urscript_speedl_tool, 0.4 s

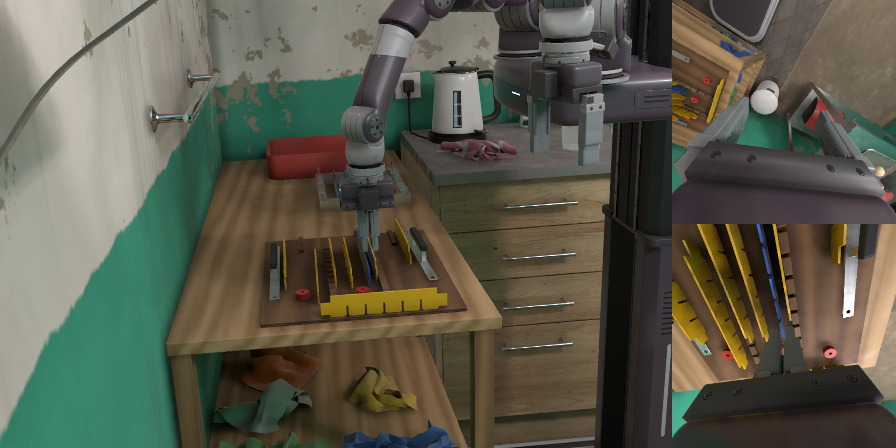R 34 482 1394, 0 100 1, 100 0 6, 9. L 306 254 1093, 1 100 0, 41 0 -91, 94. Base. Camera 571, -2 30 95, 100 6 0

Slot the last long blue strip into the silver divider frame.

speedl(in_tool([-0.009, -0.002, 0.009, 0.00, 0.00, 0.00]), a=5) # right
rq_move(230) # right
speedl(in_tool([0.001, -0.001, 0.000, 0.00, 0.00, 0.00]), a=5) # left
rq_move(0) # left
set_base([0.000, 0.000, 0.000])
